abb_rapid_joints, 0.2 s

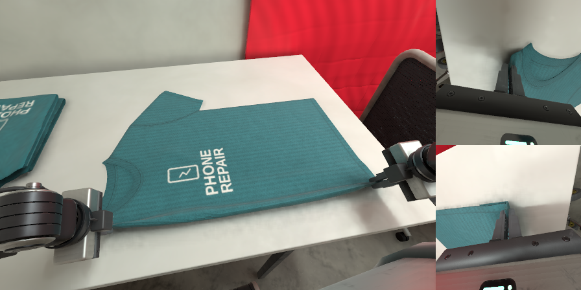R joints 11 114 -64 124 -118 22 -44, 254 -466 827, 27 -3 -96, -96 10 -27, 4. L joints 78 52 -111 135 45 -73 -3, 323 164 827, 28 -3 -96, 96 -11 28, 4. Torso joints 408. Base. Head -16 50. Camera 114 -21 1276, 62 -18 -77, -28 -96 0
T_ROB_R: MoveAbsJ [11.1,113.9,-63.9,124.2,-117.7,22.1,-44.2], vmax, fine, tool0;
T_ROB_R: g_MoveTo 4.1;
T_ROB_L: MoveAbsJ [78.0,51.9,-111.5,135.4,45.3,-73.0,-2.8], vmax, fine, tool0;
T_ROB_L: g_MoveTo 4.2;
Set_torso [407.6];
Set_base [0.0,0.0,0.0];
Set_head [-16.0,50.1];

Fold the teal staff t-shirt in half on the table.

T_ROB_R: MoveAbsJ [10.8,113.2,-63.7,124.2,-117.8,23.3,-44.1], vmax, fine, tool0;
T_ROB_R: g_MoveTo 2.6;
T_ROB_L: MoveAbsJ [77.6,51.6,-111.7,135.0,45.8,-73.0,-2.9], vmax, fine, tool0;
T_ROB_L: g_MoveTo 3.6;
